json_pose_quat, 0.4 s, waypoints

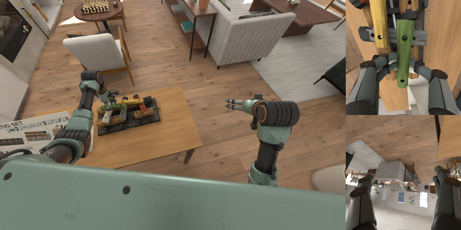R 495 -286 378, 68 -12 -72, 1 99 -16, 126, tips 0 -75 146, 12 74 147, -12 74 147. L 549 422 178, 0 0 -100, -98 -20 0, 22, tips 0 20 144, 12 -19 146, -12 -19 146. Base. Camera 132 -2 847, 50 5 -86, 10 -100 -1
{"right": {"position": [0.495, -0.286, 0.378], "rotation": [0.364, -0.025, 0.928, -0.074], "gripper": 0.126, "thumb": [0.000, -0.075, 0.146], "index": [0.012, 0.074, 0.147], "middle": [-0.012, 0.074, 0.147]}, "left": {"position": [0.549, 0.422, 0.178], "rotation": [0.000, 0.775, -0.632, -0.001], "gripper": 0.022, "thumb": [0.000, 0.020, 0.144], "index": [0.012, -0.019, 0.146], "middle": [-0.012, -0.019, 0.146]}, "base": [0.000, 0.000, 0.000]}

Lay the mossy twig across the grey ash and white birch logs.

{"right": {"position": [0.494, -0.287, 0.378], "rotation": [0.365, -0.022, 0.928, -0.077]}, "left": {"position": [0.553, 0.428, 0.176], "rotation": [-0.003, 0.777, -0.630, 0.000], "gripper": 0.007, "thumb": [0.000, -0.008, 0.130], "index": [0.012, 0.004, 0.136], "middle": [-0.012, 0.005, 0.136]}}
